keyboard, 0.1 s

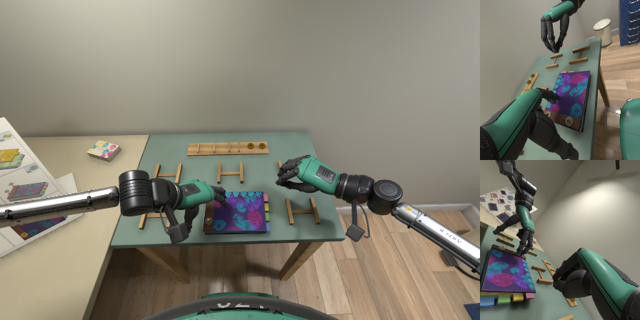R 112 455 303, -54 77 34, -66 -64 39, 0, tips 15 41 124, 22 51 125, 4 50 125, -13 51 122, -27 53 109. L -89 505 231, 3 100 -5, -74 -2 -67, 96, tips 15 12 123, 24 -106 124, 6 -106 125, -10 -40 66, -21 -39 60. Base. Head 0 48. Camera 565, 0 77 64, 100 0 0

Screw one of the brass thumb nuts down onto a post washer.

L> d2 r8 w4 thumb 0 -3 1 index 0 8 1 middle 0 3 0
